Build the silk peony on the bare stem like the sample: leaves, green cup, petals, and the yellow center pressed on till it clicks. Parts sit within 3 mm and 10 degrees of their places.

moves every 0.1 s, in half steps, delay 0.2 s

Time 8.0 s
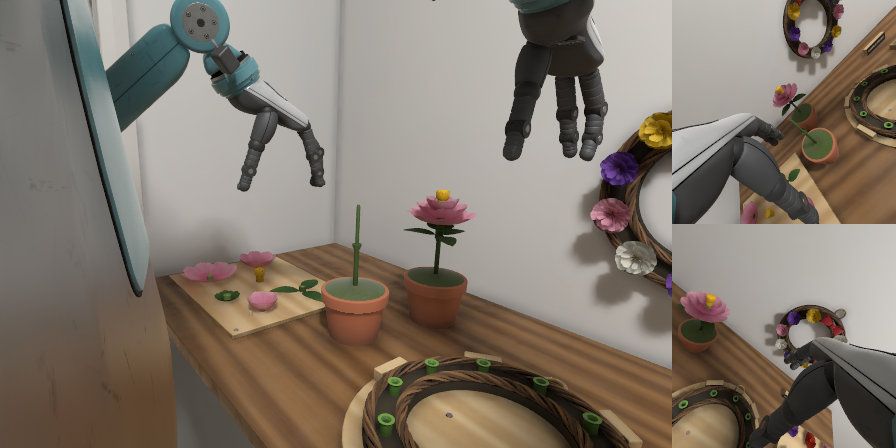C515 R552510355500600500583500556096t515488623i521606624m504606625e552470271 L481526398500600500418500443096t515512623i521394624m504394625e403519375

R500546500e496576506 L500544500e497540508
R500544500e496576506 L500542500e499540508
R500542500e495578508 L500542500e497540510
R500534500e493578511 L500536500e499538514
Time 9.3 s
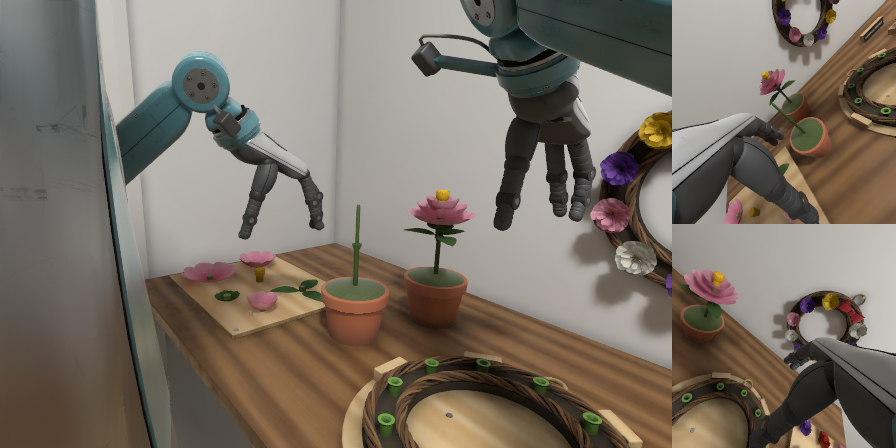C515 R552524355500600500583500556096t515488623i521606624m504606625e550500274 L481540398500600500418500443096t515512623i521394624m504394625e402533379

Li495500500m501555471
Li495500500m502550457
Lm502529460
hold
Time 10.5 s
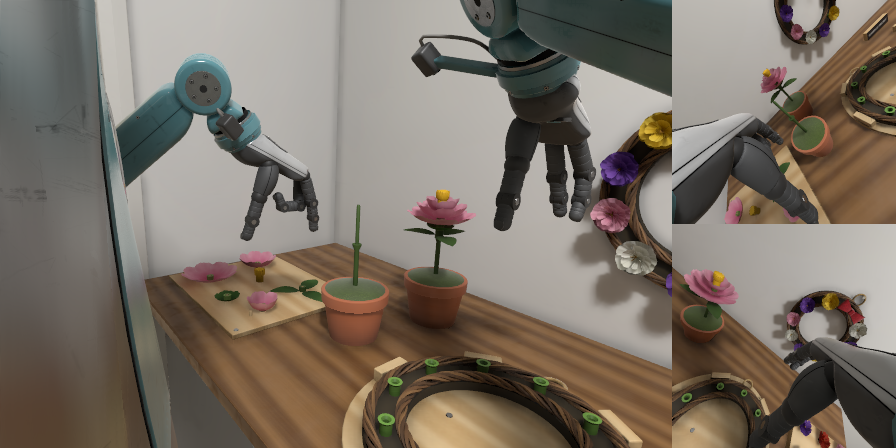C515 R552524355500600500583500556096t515488623i521606624m504606625e550500274 L481541402500600500420500440060t515507624i515407625m506456574e402533379

L506546582500472500500i500511484
L506550584500472500500i501511488
L506554584502472500500t500500497i501510493
L508558582502472500500t500496494i501510499
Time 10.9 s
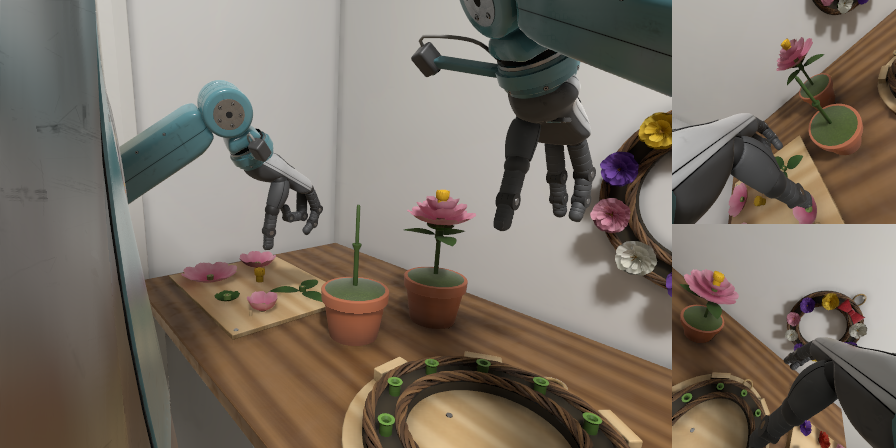C515 R552524355500600500583500556096t515488623i521606624m504606625e550500274 L482549416500600499431499428042t515496626i516421611m506456574e404534379

L508562580502474500500t501490486i501505499
L505564576502474500500t501488483i501505500
L505564570502476500500t501490487i501504500
L504558562502480500500t500491493
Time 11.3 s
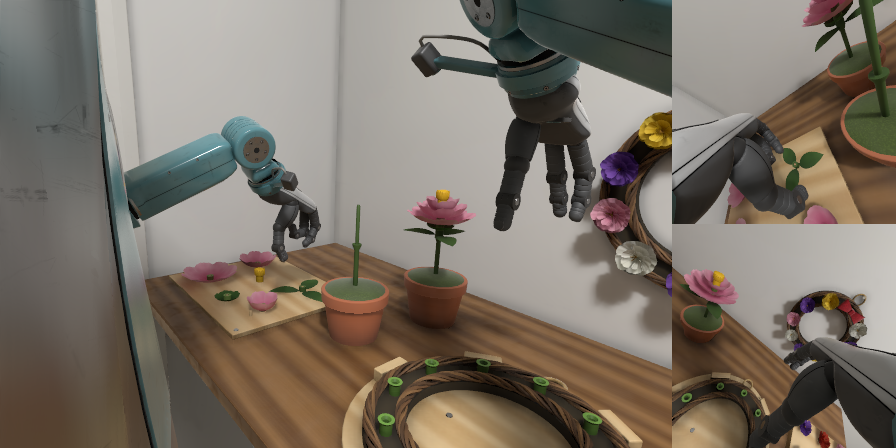C515 R552524355500600500583500556096t515488623i521606624m504606625e550500274 L484563435499600499448499415028t516486613i517431608m506456574e410535380

L505546546502484498500t501491498i500502500
L504532532500490498500i500502499
L501516516500494500500t500493498i501509496m500500498
L500504506t500501500i499500500m501500500
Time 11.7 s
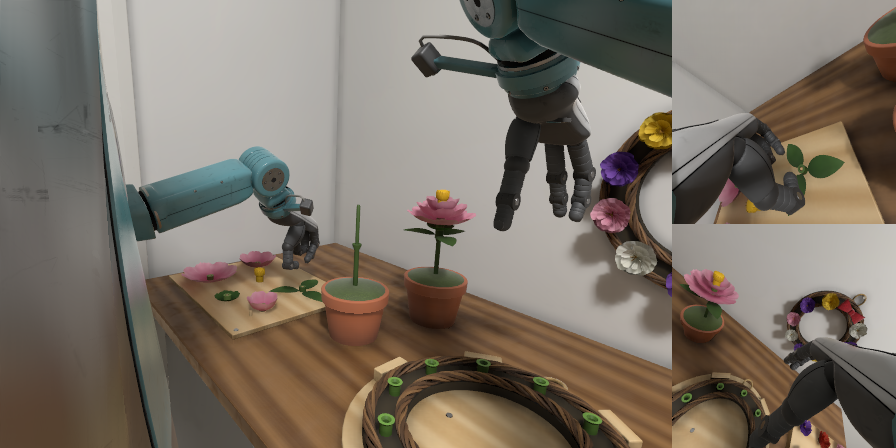C515 R552524355500600500583500556096t515488623i521606624m504606625e550500274 L485573445500600499458499409016t517476607i518434608m506456574e416535381

Lt500498500i499498501
Lt500496499i500502500m500500501
Lt501487495i502512494m500500497
Lt500499500i500499500m499500500
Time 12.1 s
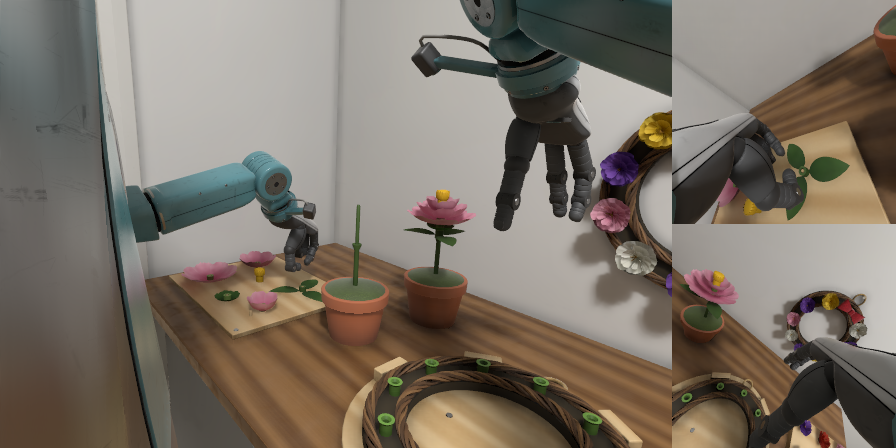C515 R552524355500600500583500556096t515488623i521606624m504606625e550500274 L485574446500600499459499409013t517474606i518435607m507456574e417535381

hold
hold
Lm500500501
hold
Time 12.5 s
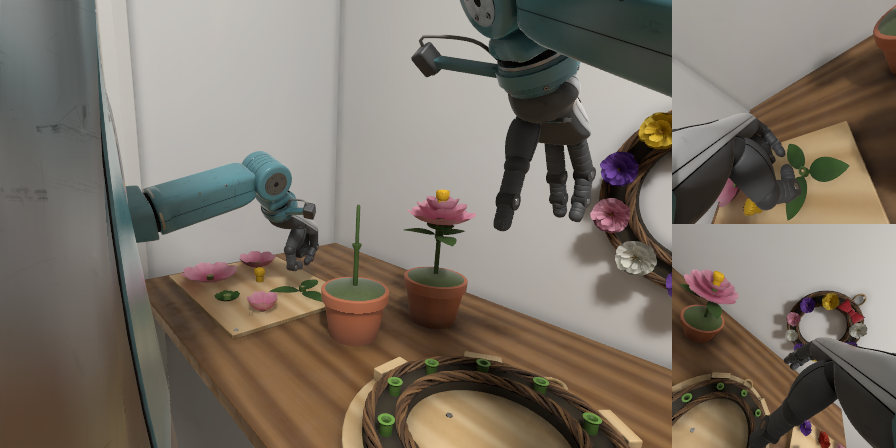C515 R552524355500600500583500556096t515488623i521606624m504606625e550500274 L485574446500600499459499409009t517470606i518437607m506456574e417535381

L500504500
L500520500
L500538498
L500544498
L498542500
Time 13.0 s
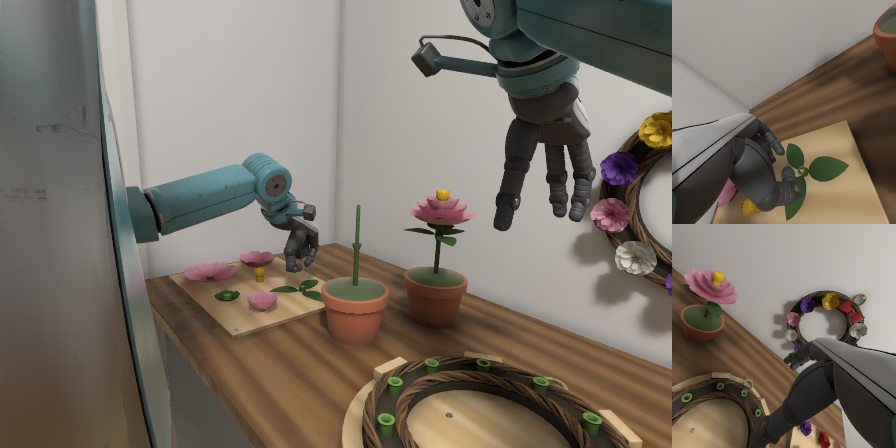C515 R552524355500600500583500556096t515488623i521606624m504606625e550500274 L485576446500600499459499409011t517472606i518435607m506457574e417535380

L498536500
L500528500
L500516500
L500506500
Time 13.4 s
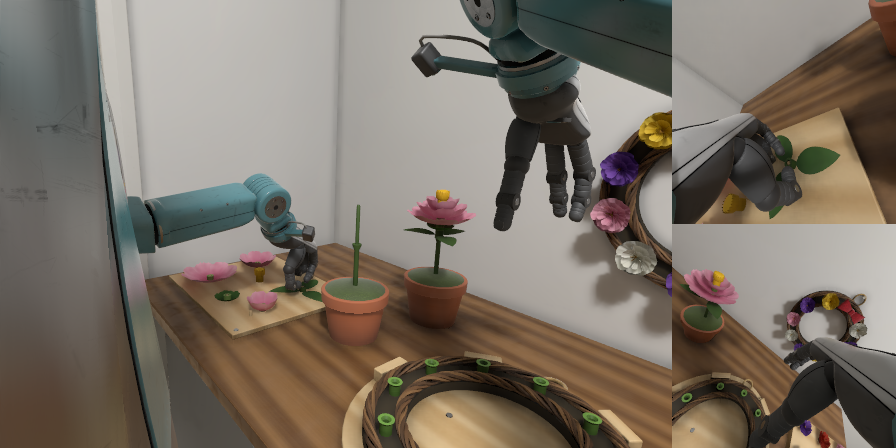C515 R552524355500600500583500556096t515488623i521606624m504606625e550500274 L484584446500600499459499409011t517472606i518435607m506457574e417536378

hold
Li499499501
Li499498502
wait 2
Lt501495500i500504501
hold
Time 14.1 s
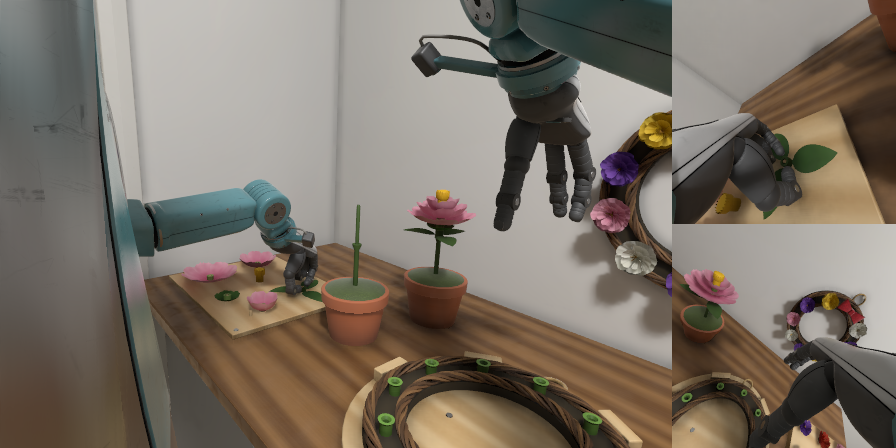C515 R552524355500600500583500556096t515488623i521606624m504606625e550500274 L485585446500600500459500409011t517472606i518435607m506457574e418536378

hold
Li500504501
Li500504501
Lt500503500
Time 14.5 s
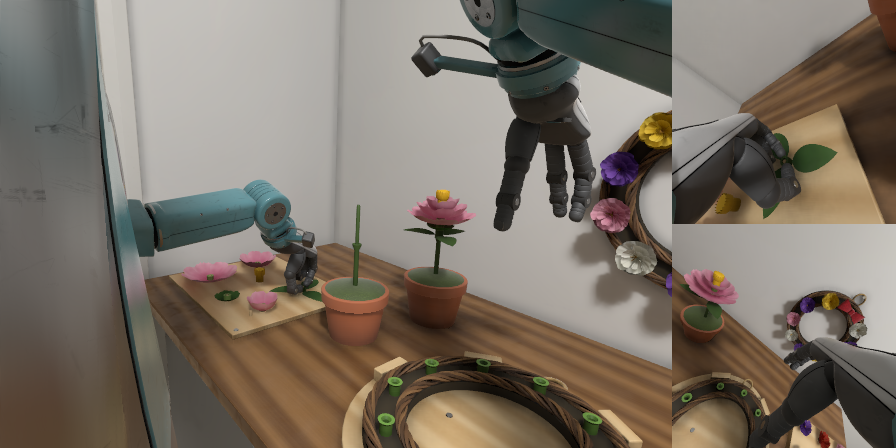C515 R552524355500600500583500556096t515488623i521606624m504606625e550500274 L485585446500600500459500409004t518467606i518440607m506457574e418536378

Lt500501500i500499500
Lt500499499i500500499m500500497
hold
Lt500497499i500501500m500500497
Lm500500497
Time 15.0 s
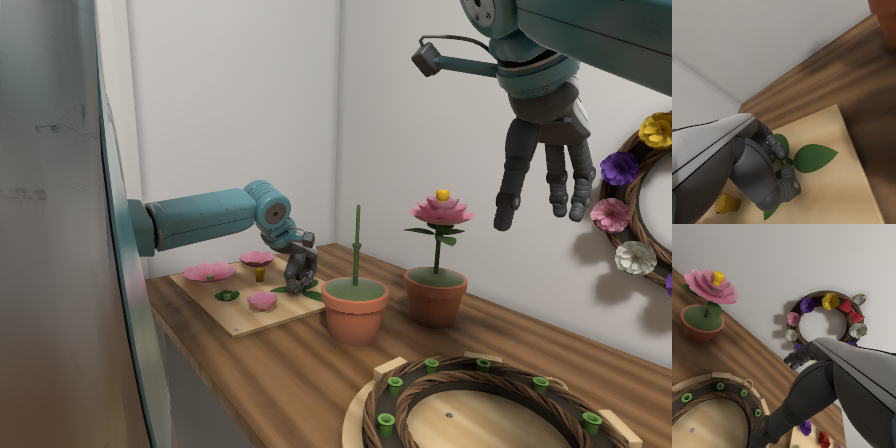C515 R552524355500600500583500556096t515488623i521606624m504606625e550500274 L485586446500600500459500409003t518468606i519442606m506456573e418536378

Lm500500497
Lm500500497
L500500498
L500492498
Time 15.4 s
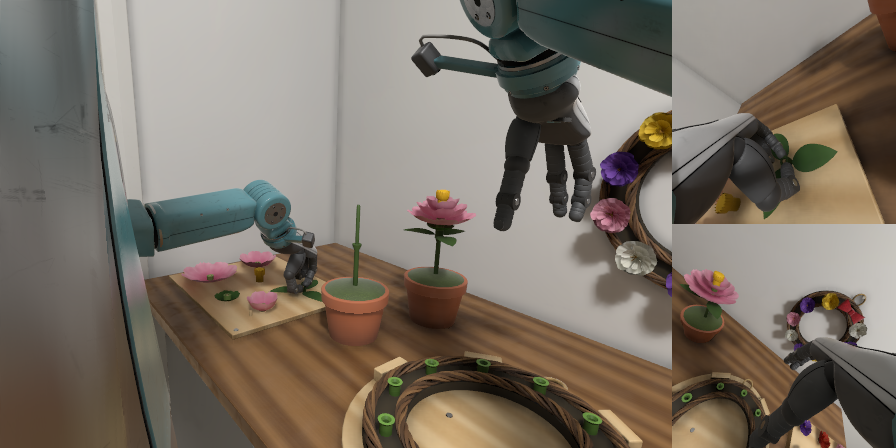C515 R552524355500600500583500556096t515488623i521606624m504606625e550500274 L485586446500600500459500409002t518466606i519442607m506456569e418536378

L500482500500500500500
L500470502i501503499
L502456496
L509436487
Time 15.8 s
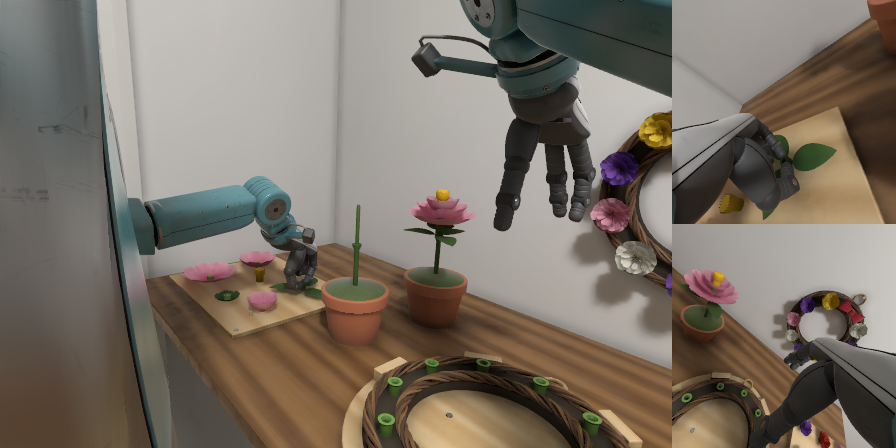C515 R552524355500600500583500556096t515488623i521606624m504606625e550500274 L485582446500600500459500409002t518466606i518442607m506456568e417536378

L516420477
L520408469
L523404462
L525402462
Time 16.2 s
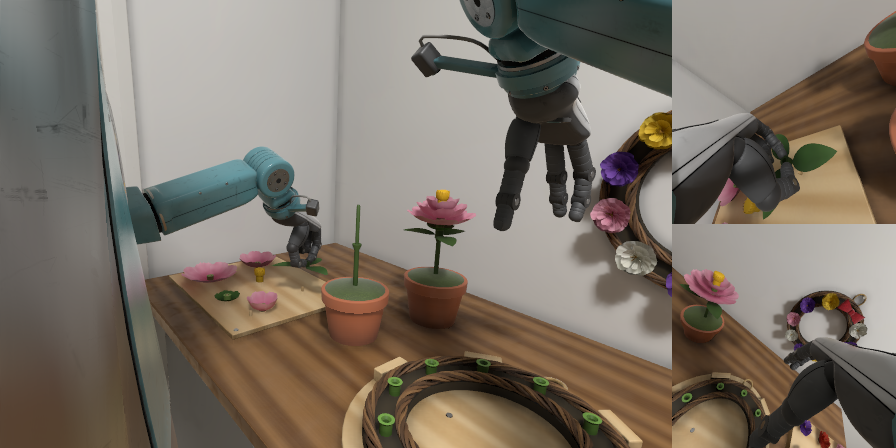C515 R552524355500600500583500556096t515488623i521606624m504606625e550500274 L487569442500600500459500409002t518466606i519442607m506456568e417536379

L525402462
L523402462
L525402462
L527404460
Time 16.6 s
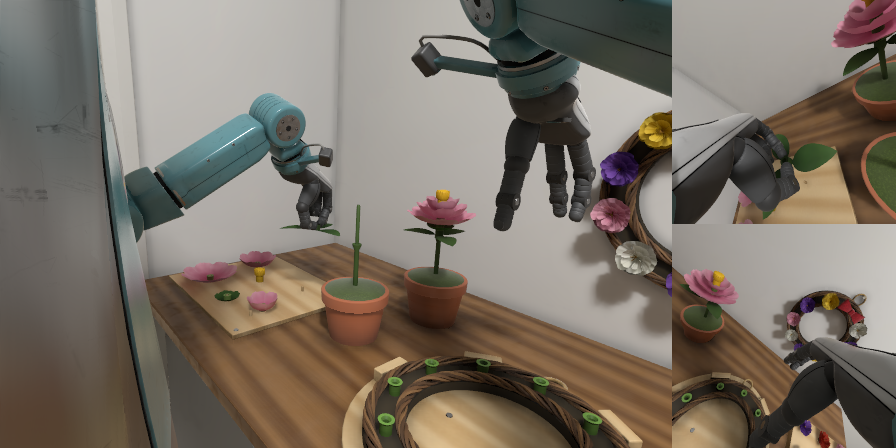C515 R552524355500600500583500556096t515488623i521606624m504606625e550500274 L492546433500600500459500409002t518466606i519442607m506456568e425533383

L525416460
L522442464
L520462471e529484510
L522468470e519480517
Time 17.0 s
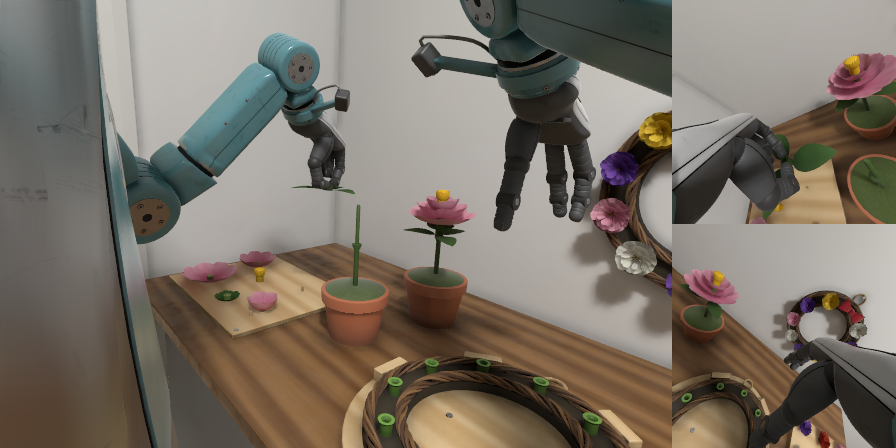C515 R552524355500600500583500556096t515488623i521606624m504606625e550500274 L497529426500600500459500409002t518466606i519442607m506456568e434529387

L524466468500502500500e483442565
L531474454e470418586
L534484439e485408577
L534494439498498500500e507428548
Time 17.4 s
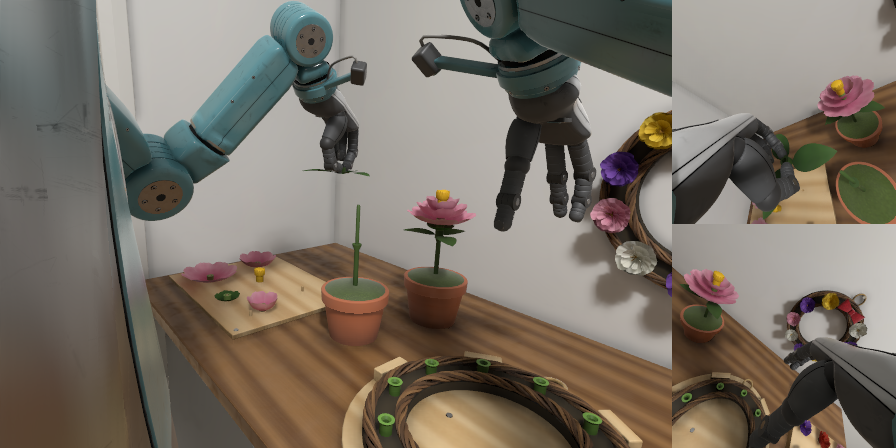C515 R552524355500600500583500556096t515488623i521606624m504606625e550500274 L502522419500600501459501409002t518466606i519442607m506456568e436523393

L527500456e514454525
L516504475e509480511
L505502492
hold
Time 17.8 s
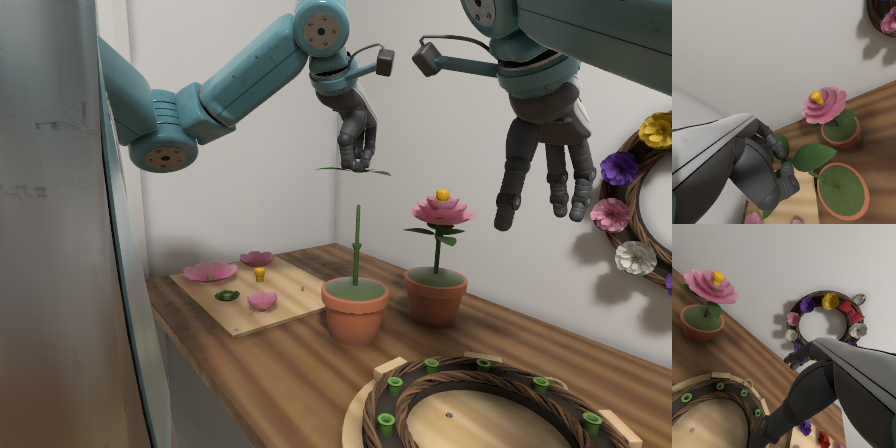C515 R552524355500600500583500556096t515488623i521606624m504606625e550500274 L508521408499600501460500408002t518466606i519442607m506456568e437507405

hold
hold
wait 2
L500520500502500498500
L500540500
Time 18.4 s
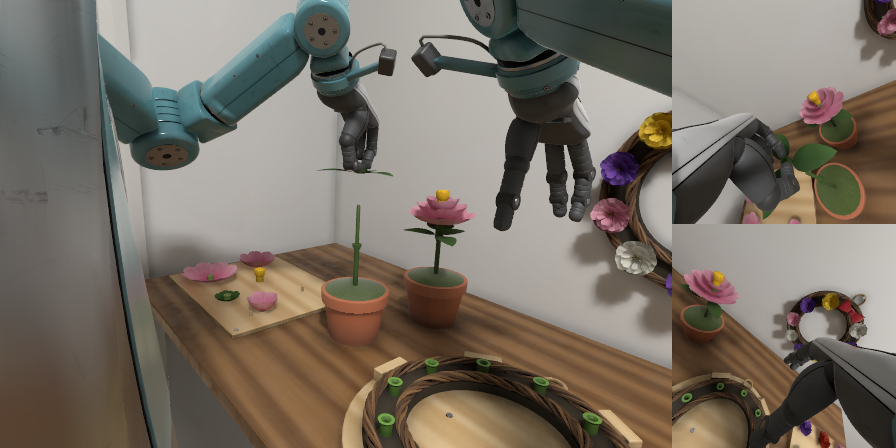C515 R552524355500600500583500556096t515488623i521606624m504606625e550500274 L509521408500600500459500409002t518466606i519442607m506456568e437507405

L498550500504500498500
L500546500504500498500
L500536498
L500524500
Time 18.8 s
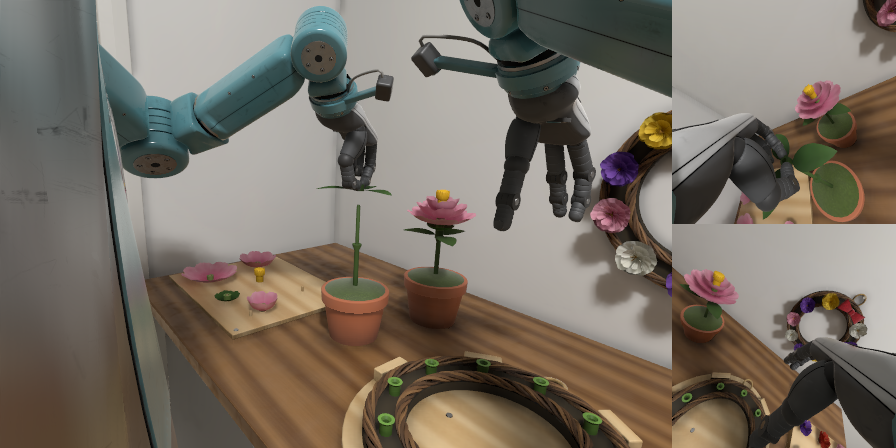C515 R552524355500600500583500556096t515488623i521606624m504606625e550500274 L508529408501600502459502409002t518466606i519442607m506456568e434510404

L500516500
L500512500
L500508500
hold
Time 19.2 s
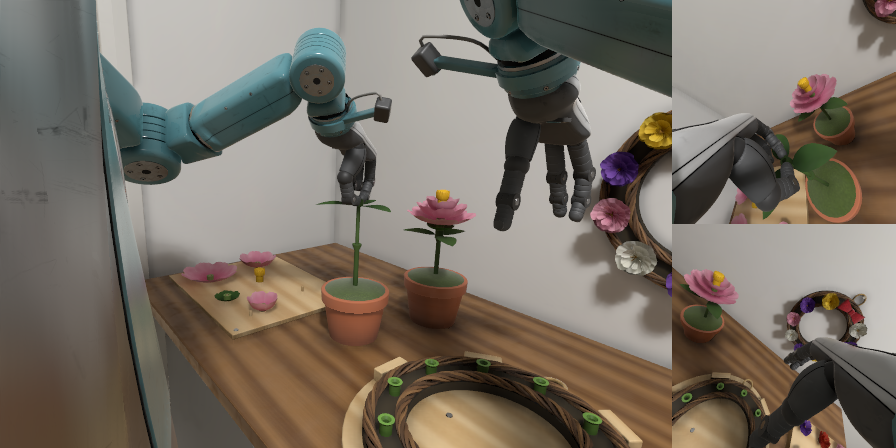C515 R552524355500600500583500556096t515488623i521606624m504606625e550500274 L509534408502600502459503409002t518466606i519442607m506456568e431512403

hold
hold
Lt500499500i500502499
Lt499500500i500501500
Lt500501500i500499500
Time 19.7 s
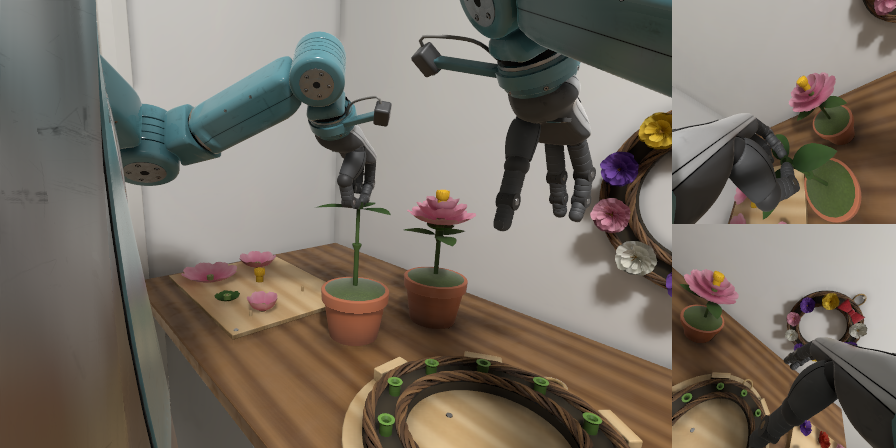C515 R552524355500600500583500556096t515488623i521606624m504606625e550500274 L508535408502600502459503409002t518466606i519442607m506456568e431513402

Lt500502500i500498500
Lt500503501i500497500
Lt500504501i500497500
Lt500504500i499495500m500500502
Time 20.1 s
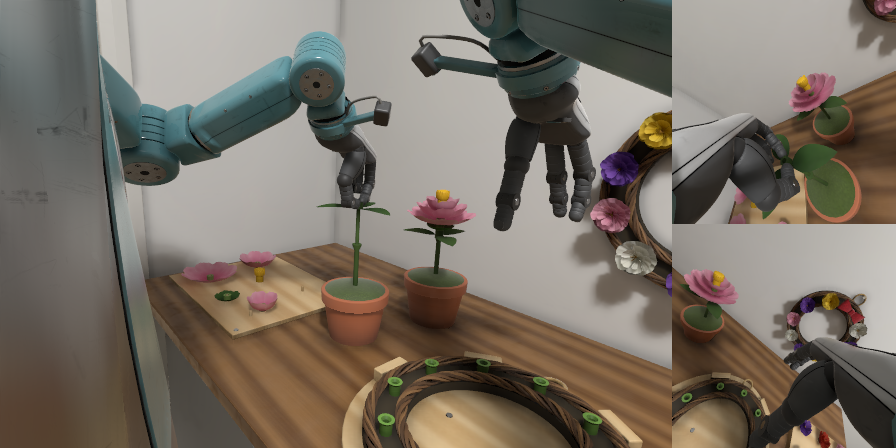C515 R552524355500600500583500556096t515488623i521606624m504606625e550500274 L508535408502600502459503409004t518468606i519440608m506456568e431513402

Lt500502499m500500504
Li499497500m500500505
Lm500500504
Lm500500503
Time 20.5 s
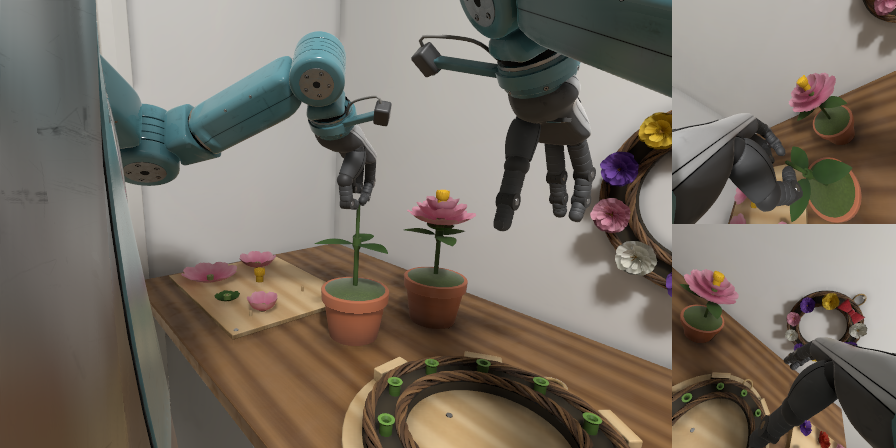C515 R552524355500600500583500556096t515488623i521606624m504606625e550500274 L508535408502600502459503409011t518472606i518435608m506457571e431513402

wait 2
Lt500501501i499498502m500500501
Lt501507509i499491511m499499512
Lt501521517i500477517m498487534
Lt500532516i504467514m499457547
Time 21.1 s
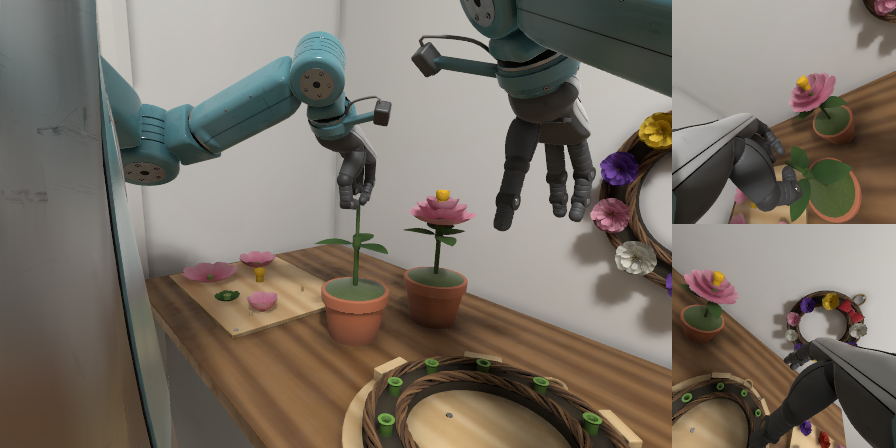C515 R552524355500600500583500556096t515488623i521606624m504606625e550500274 L508535408502600502459503409011t518472606i518434608m506457574e431513402

Lt498531509i507470505m499442538
Lt498522501i506483500m502454518
Lt498511499i504493499m502474503
Lt498505499m502488500
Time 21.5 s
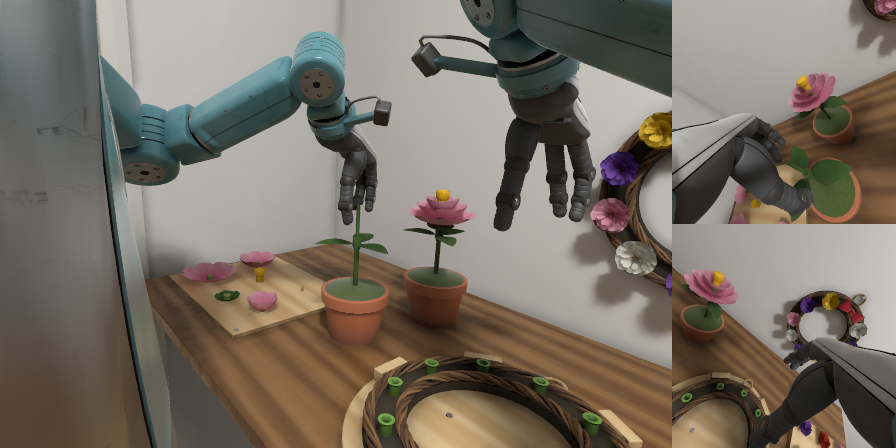C515 R552524355500600500583500556096t515488623i521606624m504606625e550500274 L508535408502600502459503409074t518501624i520401625m504423622e431513402

hold
hold
L500476500t500495501i500505501m500508500
L496456502t500489501i500511501m500512500
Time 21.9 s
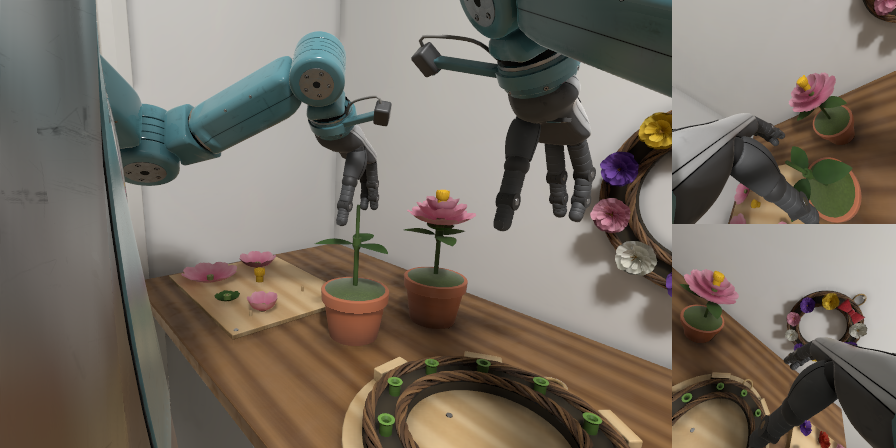C515 R552524355500600500583500556096t515488623i521606624m504606625e550500274 L508535408502600502459503409096t515512623i524394624m507395626e431513402

L475454512t500488501i500512501m500511500
L446466524t500487500i500512500m500511500
L416482534t500488500i500511500m500512500e411474522
L403500541498500502500t500495501i500502500m500502500e383466520
